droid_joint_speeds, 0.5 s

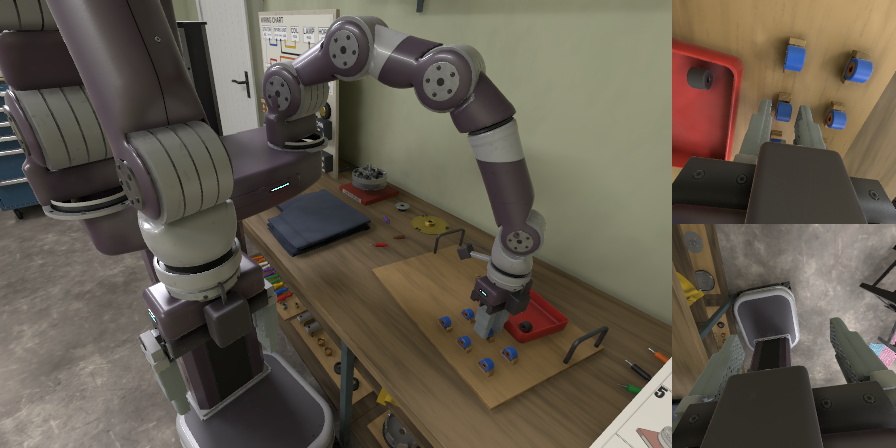R joints -3 14 26 114 0 25 3, 377 -171 236, 0 0 -100, 0 -100 0, 94. L joints 14 60 29 62 0 29 -33, 504 296 38, -1 0 -100, -34 -94 1, 28. Torso joints 796. Base. Camera 627 -252 555, -61 60 -51, 70 72 1

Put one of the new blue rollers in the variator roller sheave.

[0.00, 0.00, 0.00, 0.00, 0.00, 0.00, 0.00, 0.00, 0.00, -0.07, 0.01, 0.05, 0.00, 0.02, 0.02, 1.00, 0.000, 0.000, 0.000, 0.000]
